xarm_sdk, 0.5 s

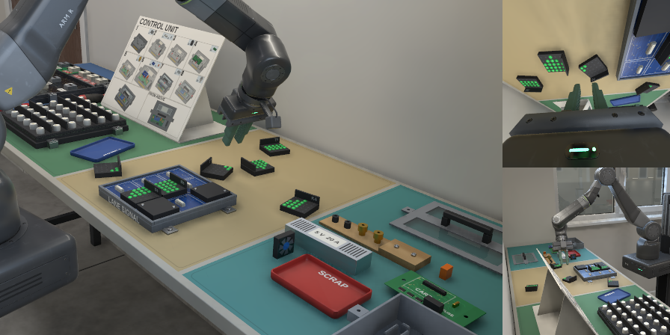R 610 -86 915, 16 49 -86, -96 27 -2, 22. Base. Camera -304 -827 1327, 74 56 -38, 62 -79 5
arm.set_servo_cartesian([610.1, -85.7, 914.7, -178.4, 30.9, -104.8])
arm.set_gripper_position(167)
base.move(0.0, 0.0, 0.0)

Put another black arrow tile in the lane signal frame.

arm.set_servo_cartesian([659.6, -91.2, 884.5, -179.8, 30.8, -107.4])
arm.set_gripper_position(163)
base.move(-0.2, -0.2, 0.0)
